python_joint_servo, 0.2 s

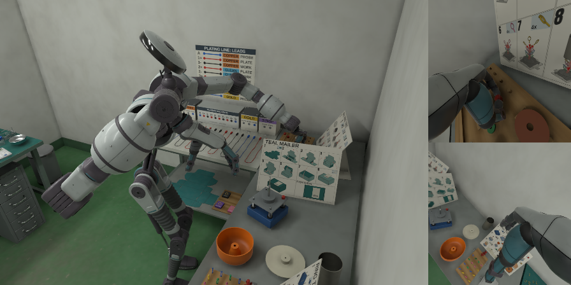R joints 123 111 -63 123 100 -92 14, 348 -579 574, 1 0 -100, 100 0 1, 119, tips 21 -14 152, 30 130 154, 6 130 155. L joints 95 47 -111 70 49 -59 101, 826 504 10, 0 0 -100, -58 -82 0, 3, tips 24 -41 132, 27 -73 135, 9 -54 87. Torso joints 524. Base. Camera 460 -1360 1127, -11 86 -51, 99 11 -3
right.servo_j([2.148, 1.937, -1.101, 2.139, 1.751, -1.612, 0.236])
right.gripper.move(0.119)
right.move_thumb(0.021, -0.014, 0.152)
right.move_index(0.030, 0.130, 0.154)
right.move_middle(0.006, 0.130, 0.155)
left.servo_j([1.658, 0.828, -1.939, 1.227, 0.861, -1.037, 1.765])
left.gripper.move(0.003)
left.move_thumb(0.024, -0.041, 0.132)
left.move_index(0.027, -0.073, 0.135)
left.move_middle(0.009, -0.054, 0.087)
torso.move(0.524)
base.move(0.000, 0.000, 0.000)

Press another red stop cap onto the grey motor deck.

left.servo_j([1.672, 0.840, -1.932, 1.246, 0.867, -1.054, 1.754])
left.gripper.move(0.000)
left.move_thumb(0.025, -0.049, 0.129)
left.move_index(0.028, -0.066, 0.132)
left.move_middle(0.009, -0.054, 0.083)
